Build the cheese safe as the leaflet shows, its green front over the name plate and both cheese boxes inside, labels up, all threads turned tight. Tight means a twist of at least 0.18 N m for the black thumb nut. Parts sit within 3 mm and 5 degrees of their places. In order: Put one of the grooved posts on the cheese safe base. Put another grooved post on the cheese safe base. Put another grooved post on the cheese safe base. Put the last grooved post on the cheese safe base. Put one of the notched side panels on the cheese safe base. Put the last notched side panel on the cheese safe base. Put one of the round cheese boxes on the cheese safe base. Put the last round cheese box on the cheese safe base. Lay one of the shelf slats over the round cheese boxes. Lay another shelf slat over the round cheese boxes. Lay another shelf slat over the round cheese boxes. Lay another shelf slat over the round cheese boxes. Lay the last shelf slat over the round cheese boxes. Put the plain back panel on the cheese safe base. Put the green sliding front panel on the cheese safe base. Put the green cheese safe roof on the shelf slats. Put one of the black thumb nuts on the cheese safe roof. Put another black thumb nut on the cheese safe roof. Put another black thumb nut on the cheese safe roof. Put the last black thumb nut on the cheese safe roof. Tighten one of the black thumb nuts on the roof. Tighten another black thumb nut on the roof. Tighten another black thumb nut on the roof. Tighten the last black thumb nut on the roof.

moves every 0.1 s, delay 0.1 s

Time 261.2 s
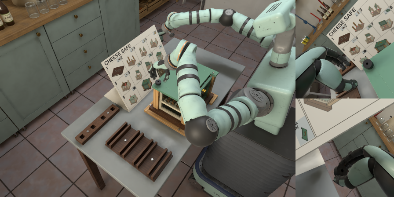C549 R514693541500600501402500522021t513522604i520556606m505555605e609640524 L512653419500600499588500452034t513484604i520438605m506437605e538623334

R502439500e495479488
R502439500e491481483
R503444498500499500500t500510497i500494498
R505451495500498500500t500509498i500495499
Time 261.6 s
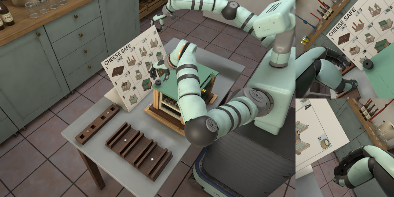C549 R514667541500600500402500522020t513522604i520556606m505555605e608629519 L512653419500600499588500452034t513484604i520438605m506437605e538623334

R508463488500494500500
R512475480500489500500
R517486470500483500500t501510498
R522496462500478500500t501511497i499494498m500495498
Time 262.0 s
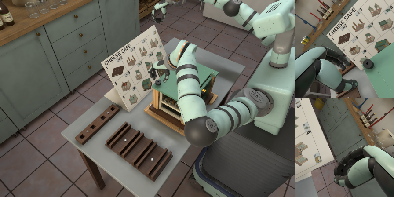C549 R516650536500600500401500512020t512522604i521556606m505555605e609622517 L512653419500600500588500452034t513484604i520438605m506437605e538623334

R525504455499474500500t501513497i499493498m500494498e522498520
R526509449499471500500t501513496e520502517
R527512446499469499500e513507513
R527512447499469499500e507510510
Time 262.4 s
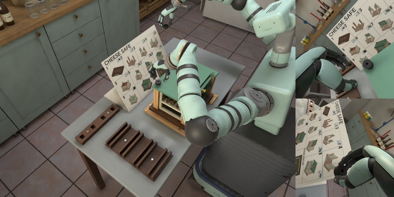C549 R526651517499600501403499475020t512523604i521555605m505554605e621620526 L512653419500600499588500452034t513484604i520438605m506437605e538623334

R527513447499469499500e502512507
R527512447499469499500
R527511448498470499500
R525511451498472499500
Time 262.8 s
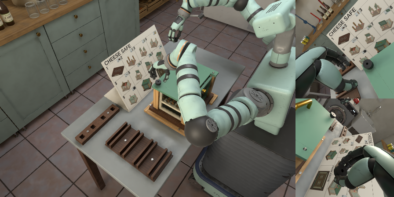C549 R537657494499600501425500434020t512523604i521555605m505555605e623623530 L512653419500600499588500452034t513484604i520438605m506437605e538623334

R521509460499477499500
R515507471499483499500
R509503484499491499500
R504501495t501511497i499494498m500495498
